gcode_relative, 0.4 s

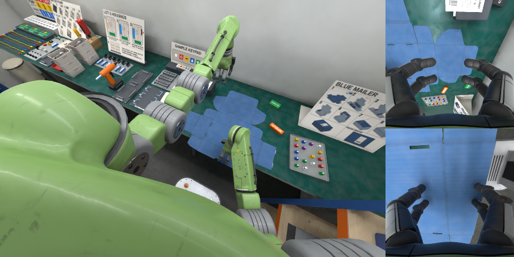R 397 -37 19, 8 0 -100, -100 1 -8, 93, tips 18 -54 147, 18 55 147, -18 55 147, -18 -55 147. L 716 150 231, 7 -14 -99, 100 -1 7, 48, tips 18 32 131, 18 -32 131, -18 -32 131, -18 32 131. Base. Camera 91 30 756, 42 22 -88, 46 -89 0

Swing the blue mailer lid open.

T1 G91 G1 X-4.2 Y0.4 Z2.4 A0.1 B-12.8 C-0.1 S92.9
T1 M100 (middle) 0.0 -1.1 0.0
T2 G91 G1 X-0.3 Y-0.3 Z0.2 A0.0 B0.0 C0.0 S47.9
